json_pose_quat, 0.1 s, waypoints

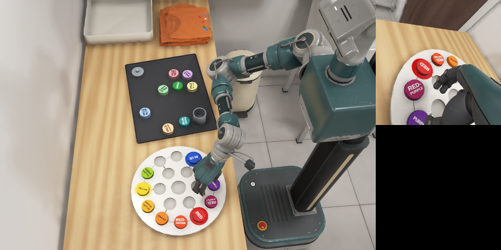R 417 115 69, 0 0 -100, 81 59 0, 49, tips 15 15 124, 24 79 125, 6 79 125, -10 41 61, -21 40 56. Base. Camera 532 599 1232, -5 -54 -84, -99 11 -1
{"arm": {"position": [0.417, 0.115, 0.069], "rotation": [0.001, 0.451, 0.893, 0.002], "gripper": 0.049, "thumb": [0.015, 0.015, 0.124], "index": [0.024, 0.079, 0.125], "middle": [0.006, 0.079, 0.125], "ring": [-0.010, 0.041, 0.061], "little": [-0.021, 0.040, 0.056]}, "base": [0.000, 0.000, 0.000]}

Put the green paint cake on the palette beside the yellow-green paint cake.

{"arm": {"position": [0.424, 0.057, 0.078], "rotation": [0.002, 0.518, 0.855, 0.001], "thumb": [0.015, 0.014, 0.124], "index": [0.024, 0.078, 0.125], "middle": [0.006, 0.077, 0.125], "ring": [-0.010, 0.041, 0.062], "little": [-0.021, 0.040, 0.057]}, "base": [-0.001, 0.000, -0.001]}
